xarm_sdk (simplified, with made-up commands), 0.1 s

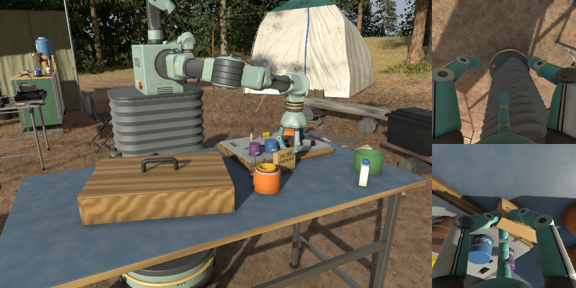R 383 -557 76, -1 0 -100, -98 -19 1, 19, tips 0 -16 145, 16 8 146, -16 8 146. L 303 385 241, 0 1 -100, 96 -28 0, 85, tips 0 51 147, 44 -26 146, -44 -25 147. Base. Camera -294 -1436 462, 37 87 -32, 92 -39 -2
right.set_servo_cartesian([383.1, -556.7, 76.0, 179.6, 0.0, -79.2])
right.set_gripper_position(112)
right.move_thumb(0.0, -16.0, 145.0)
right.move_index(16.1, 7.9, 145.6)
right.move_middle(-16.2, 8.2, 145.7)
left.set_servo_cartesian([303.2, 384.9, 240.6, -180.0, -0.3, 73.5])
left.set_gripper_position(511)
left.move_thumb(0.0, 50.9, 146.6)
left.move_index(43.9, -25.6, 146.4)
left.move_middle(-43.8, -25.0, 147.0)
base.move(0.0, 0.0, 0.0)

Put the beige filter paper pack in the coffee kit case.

right.set_servo_cartesian([383.5, -557.0, 93.8, 179.7, 0.0, -79.2])
right.set_gripper_position(23)
right.move_thumb(0.0, -4.5, 139.3)
right.move_index(-3.2, -1.2, 134.8)
right.move_middle(2.9, -1.2, 134.9)
left.set_servo_cartesian([303.1, 385.1, 240.6, -180.0, -0.3, 73.5])
left.set_gripper_position(515)
left.move_thumb(0.0, 51.4, 146.6)
left.move_index(44.2, -25.9, 146.4)
left.move_middle(-44.2, -25.1, 147.0)
base.move(0.0, -0.1, 0.0)
